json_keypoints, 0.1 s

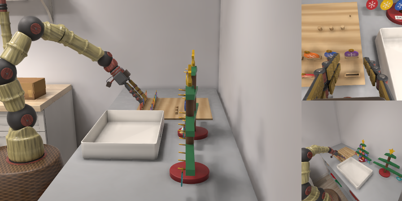R 604 188 947, 62 -18 -76, -28 -96 0, 56. Base. Camera 351 -1554 1410, 17 95 -26, 98 -18 -3
{"arm": {"points": [529.3, 210.5, 1039.0, 614.5, 225.1, 947.4, 593.0, 151.9, 947.5]}, "base": [0.0, 0.0, 0.000]}

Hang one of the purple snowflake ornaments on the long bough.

{"arm": {"points": [531.9, 210.0, 1033.4, 617.0, 224.5, 941.7, 595.5, 151.4, 941.9]}}
